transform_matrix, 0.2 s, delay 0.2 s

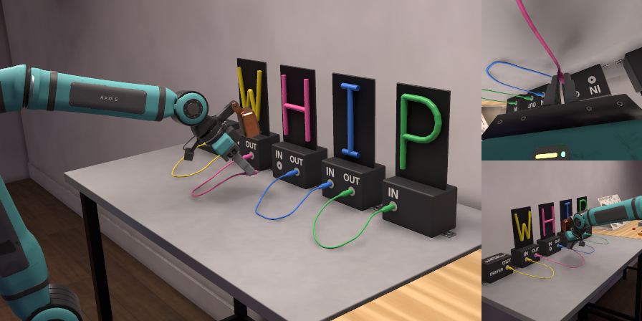R 588 -18 68, 62 -9 -78, 13 99 -1, 11. Camera 108 -1462 579, 29 91 -30, 94 -32 -6
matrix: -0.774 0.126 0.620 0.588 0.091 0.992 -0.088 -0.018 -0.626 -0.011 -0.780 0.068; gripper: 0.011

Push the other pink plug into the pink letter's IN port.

matrix: -0.764 -0.207 0.611 0.626 -0.166 0.978 0.124 0.022 -0.624 -0.007 -0.782 0.057; gripper: 0.000
